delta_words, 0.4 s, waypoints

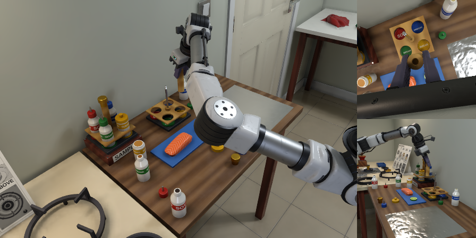R -19 499 915, -28 90 34, 78 0 63, 22. Base. Camera 735, -3 62 79, 100 5 0

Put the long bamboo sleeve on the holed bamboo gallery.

R left 47 up 14 away 22 ccw 3 close 10 B500500500
